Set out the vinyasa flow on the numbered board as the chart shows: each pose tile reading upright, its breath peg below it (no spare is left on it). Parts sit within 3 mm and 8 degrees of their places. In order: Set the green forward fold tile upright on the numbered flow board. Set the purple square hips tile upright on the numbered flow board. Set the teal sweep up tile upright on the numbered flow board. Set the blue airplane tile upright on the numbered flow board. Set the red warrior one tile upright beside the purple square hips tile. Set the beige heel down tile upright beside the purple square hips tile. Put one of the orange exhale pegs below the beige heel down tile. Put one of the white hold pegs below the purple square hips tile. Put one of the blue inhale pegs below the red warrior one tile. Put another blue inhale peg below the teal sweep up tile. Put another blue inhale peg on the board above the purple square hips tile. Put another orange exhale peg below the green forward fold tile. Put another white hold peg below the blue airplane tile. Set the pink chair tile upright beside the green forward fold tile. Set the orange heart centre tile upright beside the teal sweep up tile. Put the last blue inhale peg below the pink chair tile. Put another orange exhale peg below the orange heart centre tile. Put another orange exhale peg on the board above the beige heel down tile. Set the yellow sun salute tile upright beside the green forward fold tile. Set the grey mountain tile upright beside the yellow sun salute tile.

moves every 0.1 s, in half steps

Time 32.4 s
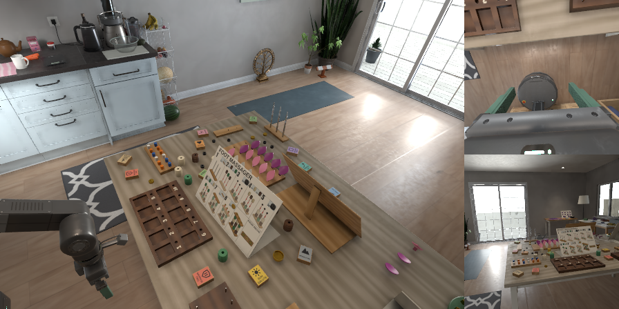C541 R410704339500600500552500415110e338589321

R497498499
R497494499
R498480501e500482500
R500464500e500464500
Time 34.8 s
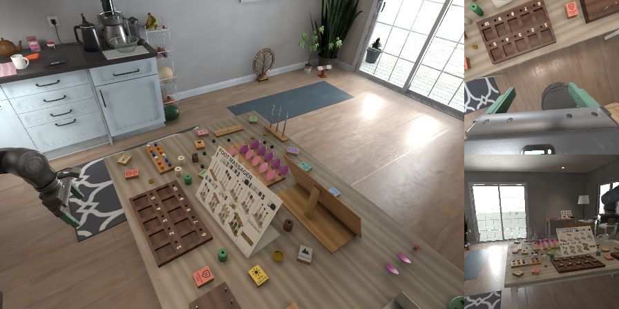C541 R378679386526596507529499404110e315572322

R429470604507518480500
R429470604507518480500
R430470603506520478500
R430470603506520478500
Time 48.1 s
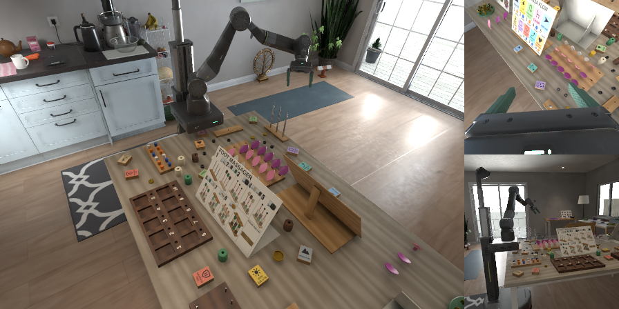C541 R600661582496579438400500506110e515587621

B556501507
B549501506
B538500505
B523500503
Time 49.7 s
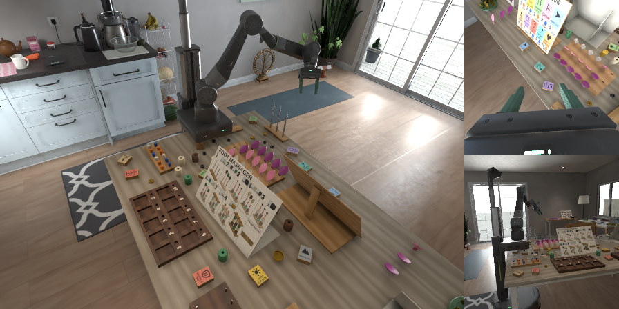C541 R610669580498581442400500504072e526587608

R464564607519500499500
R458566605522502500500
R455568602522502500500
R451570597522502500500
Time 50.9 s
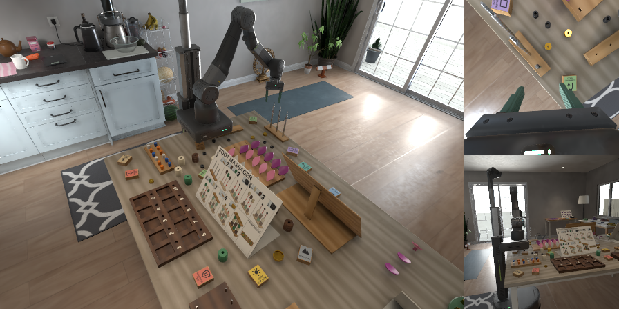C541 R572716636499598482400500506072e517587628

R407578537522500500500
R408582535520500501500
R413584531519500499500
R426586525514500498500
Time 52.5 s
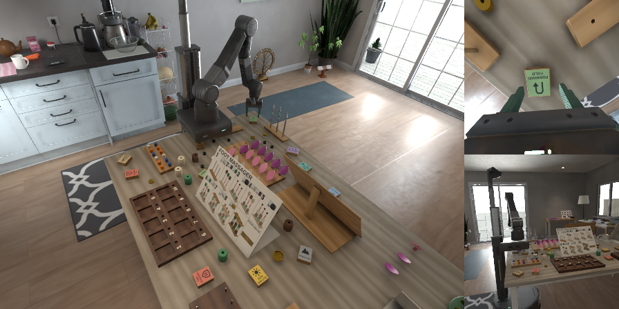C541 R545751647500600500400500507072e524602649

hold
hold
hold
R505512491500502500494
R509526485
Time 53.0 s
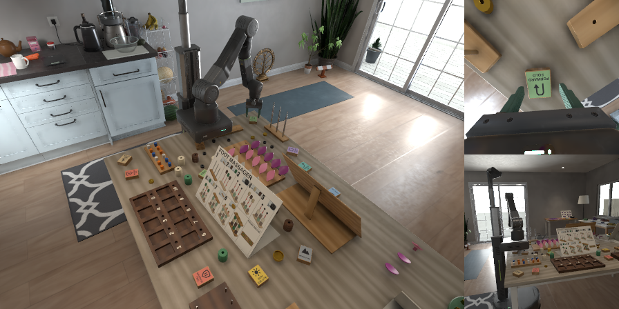C541 R545752646500600500400500507072e524603649

R508532488
R502528495
R499516498
hold
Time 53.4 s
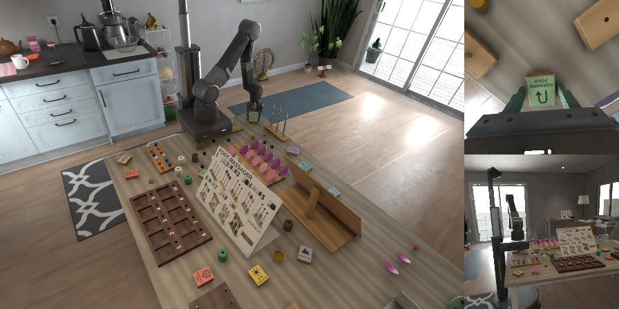C541 R546757645500600500400500508066e529608651

hold
R499500496502500499476
hold
R499500498500500500500
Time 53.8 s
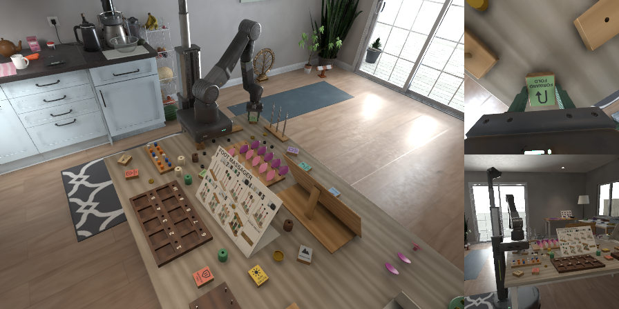C541 R546757645500600500400500508053e529608651

hold
hold
hold
R499478498
R499454496
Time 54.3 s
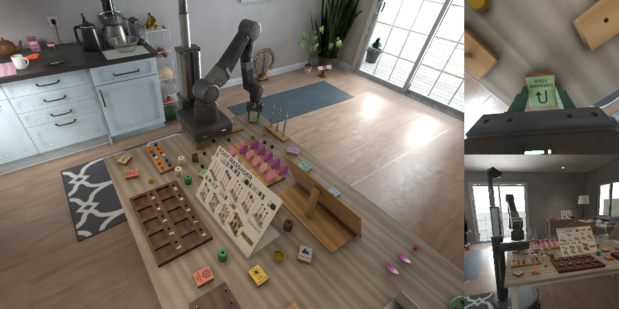C541 R546756645500600500400500507053e528607650

R492422486
R486398476500498500500
R474384457500494500500
R465382439500490500500
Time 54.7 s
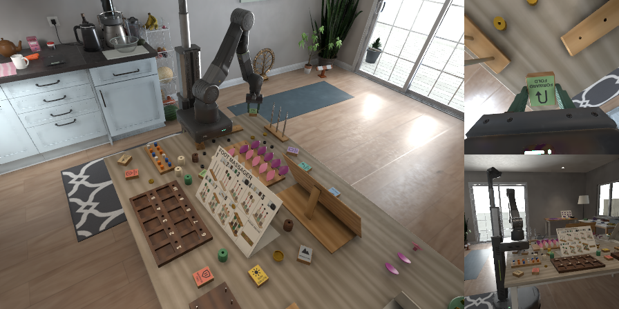C541 R543736640500600500400500505053e515589636

R457386425500484500500
R453394415498478501500
R449402411498472501500
R445406406498466501500
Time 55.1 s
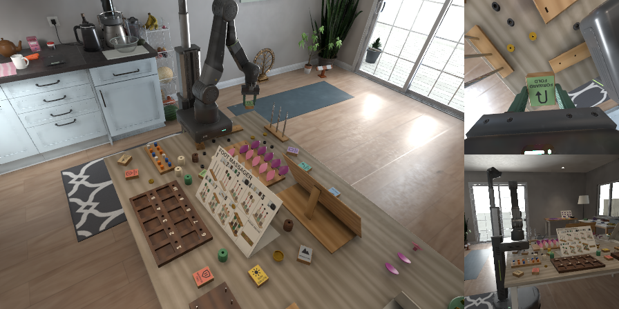C541 R534713623500600500401500490053e490573611

R442412400500464500500
R441420397500464500500
R438428394498464501500
R436436390496462501500
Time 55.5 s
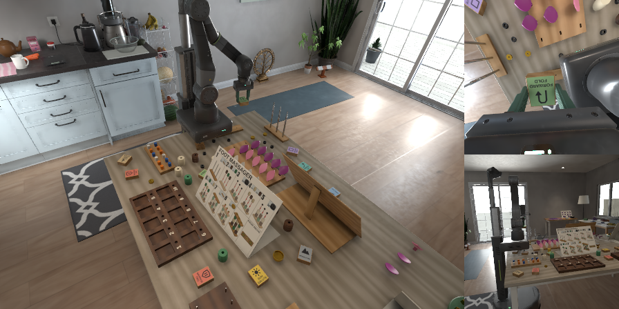C541 R521695602501600501407501464053e458570590

R439448391498464501500
R440456395498468501500
R445468401496470501500
R451478410496472501500
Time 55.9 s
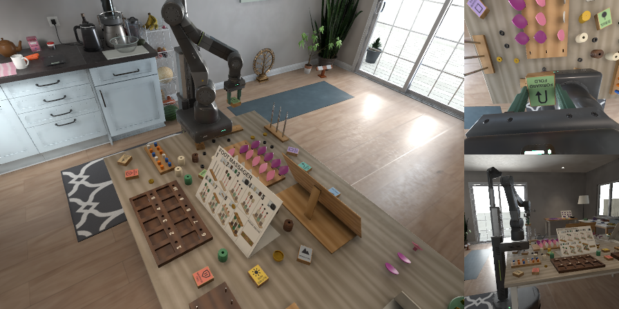C541 R508686580501600501418501442053e433575594

R454484413499474503500
R454490413498474501500
R453496411498474501500
R453500411498474501500
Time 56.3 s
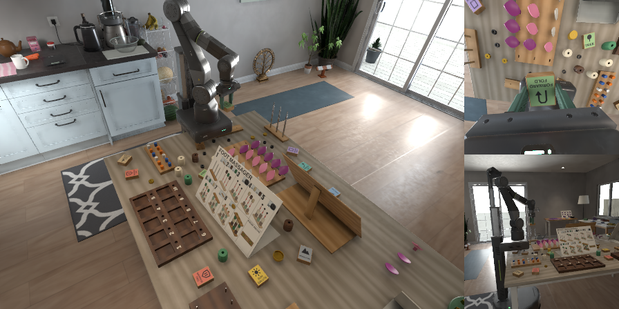C541 R497684562501600501431502428053e437575611

R451506405499474503500
R447512401497472503500
R441520392498470501500
R436530384498466501500
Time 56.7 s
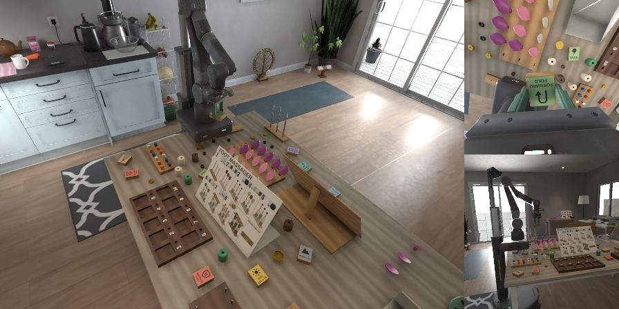C541 R486686542501600501447501415053e458571609

R433538376498464501500
R431546377499462503500
R432550379497462503500
R432550379496462501500
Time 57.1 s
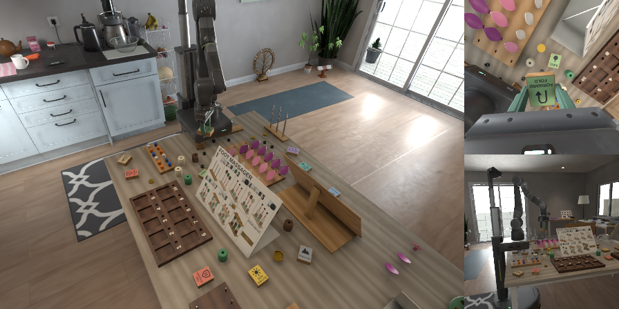C541 R472695517500600501471501404053e471570581

R430550380498464501500
R430552380498464501500
R432552381498462501500
R432550381498462501500
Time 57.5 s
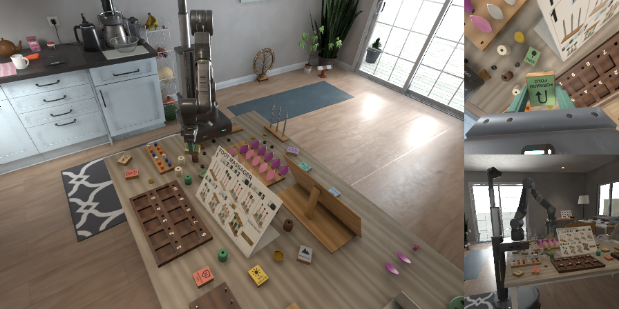C541 R457705492501600501498501400053e470578552

R431550381498464501500
R431552381498464501500
R431552383498462501500
R433552382498462501500
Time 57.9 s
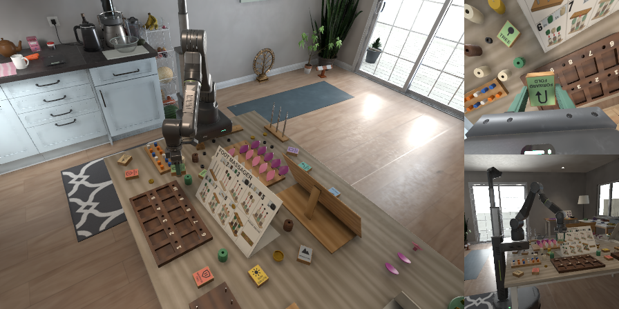C541 R443716467501600501525501403053e463592529

R433552382498464501500
R431554383498468501500
R432558385498474501500
R434564389498480501500
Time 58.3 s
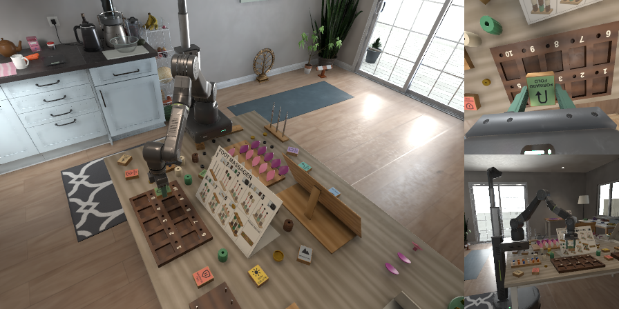C541 R428726442500600501547501412053e455611510

R439572397498486501500
R450580414498492501500
R466576443498496501500
R484564472
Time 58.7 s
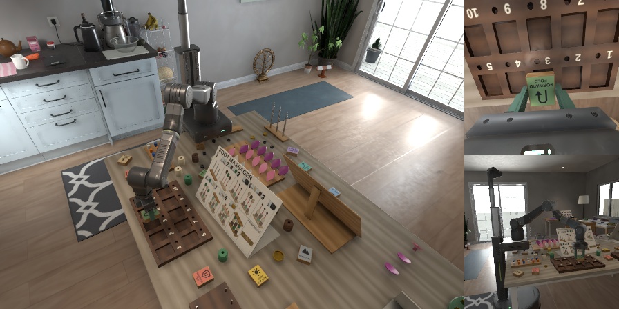C541 R418742424500600501553501415053e449635497

R497546493
R500526500
R501510502
R501504502
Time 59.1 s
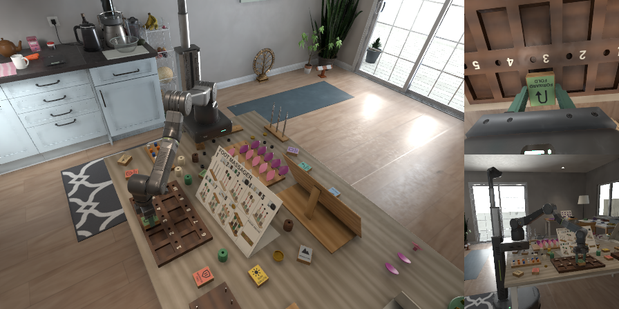C541 R417748423500600500553500415053e448640495

hold
hold
hold
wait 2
R502496506
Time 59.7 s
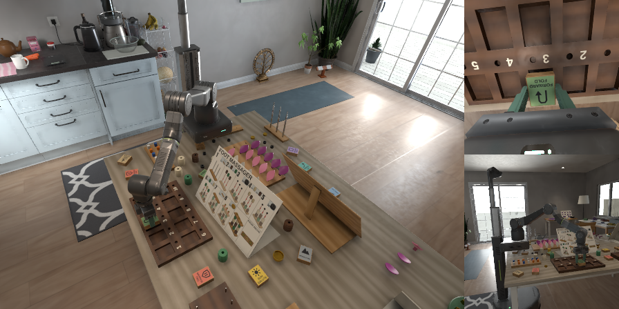C541 R417749423500600500553500415053e448640495

hold
R502496506
R500498504
hold
hold
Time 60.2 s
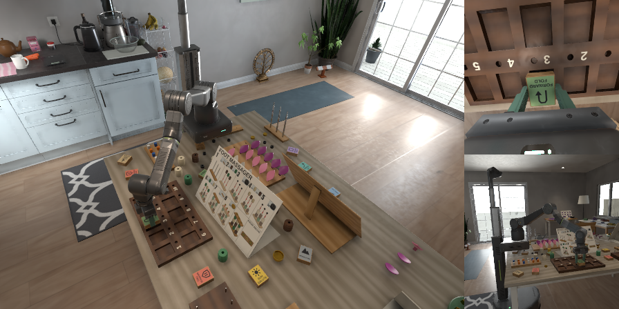C541 R417749424500600500553500415053e448640495

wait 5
R503500501
R504504500500498500500
R504508500
R503508501
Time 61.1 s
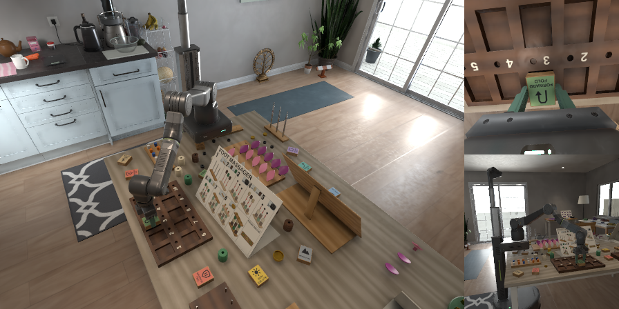C541 R418750423500600501554500416053e448641495

R501508502
R501508502
R501510502
R501510502
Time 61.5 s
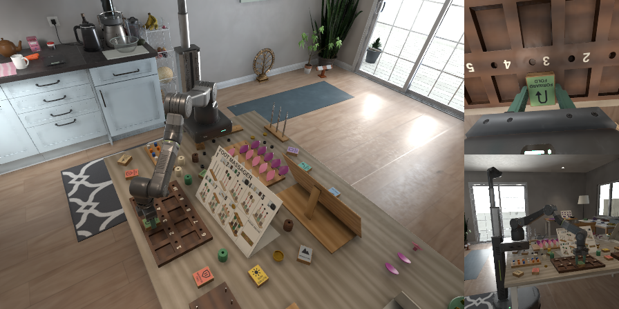C541 R418752423500600501554500416053e448643494

R499508503
R499508503
R501510504
R501510504
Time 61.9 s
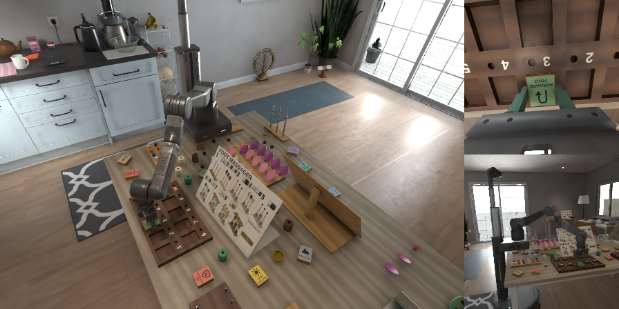C541 R418755423500600500554500416053e448644494

R501498502
hold
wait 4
R501498504500500500510
R501498504500500500508
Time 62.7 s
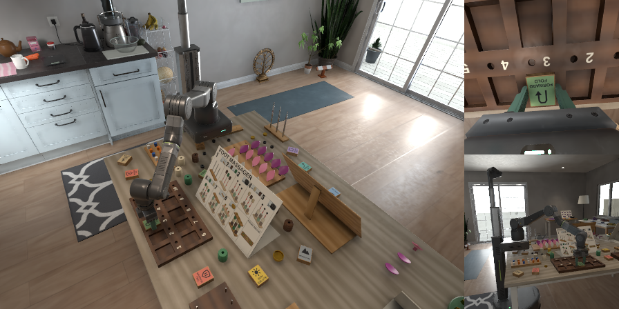C541 R418755423500600500554500416053e448644494

hold
hold
hold
hold
R499496503
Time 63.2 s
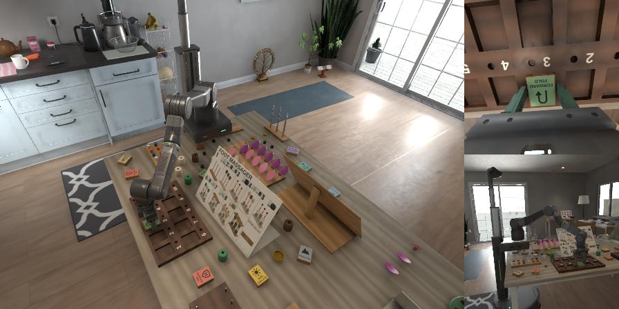C541 R418755423500600500554500416061e448644494

R499484503
R501466504
R509446518
R518432538500500500511
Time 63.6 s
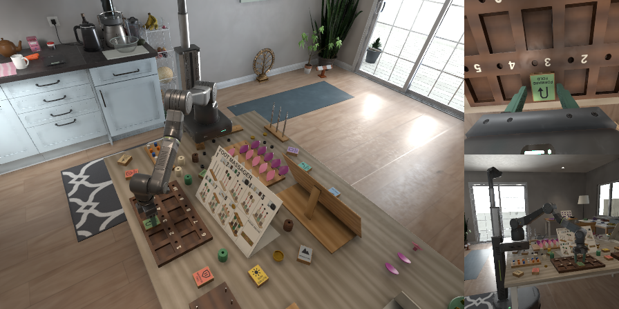C541 R419747425500600500554500416061e449639496

R530434570500502500500
R544446599500504500500
R553460616500506500500
R556472622500508500500
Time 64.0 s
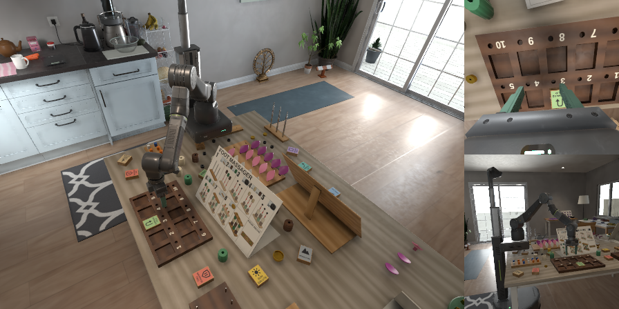C541 R428736446500600500551500414072e454616507

R556484624500512500500
R557488626502514499500
R557488626502516499500
R556490624502516499500
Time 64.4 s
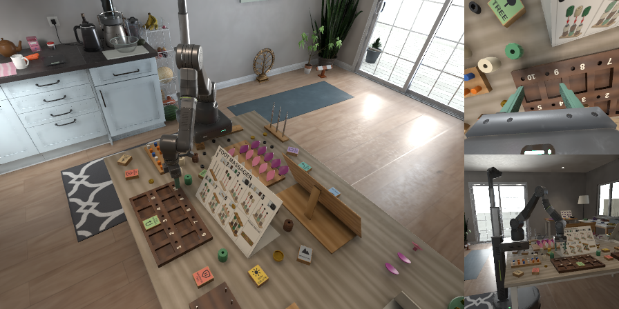C541 R440734472500600500541500409072e460600519

R558490623500516500500
R560490622500516500500
R564488621502516499500
R568488619502516499500
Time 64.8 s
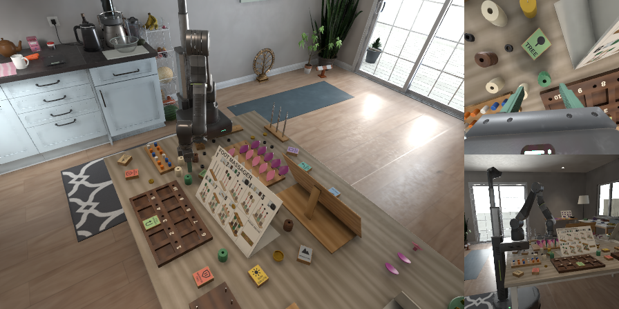C541 R453732498500600500530500405072e468590531

R576490614502516499500
R583490609502516499500
R589488602500516500500
R593488596500516500500
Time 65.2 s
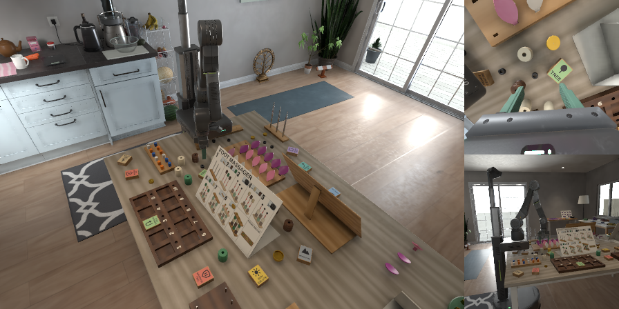C541 R471730521500600500518500402072e480583543

R601490589502516499500
R606490582502516499500
R614490575499516498500
R618490569501516497500
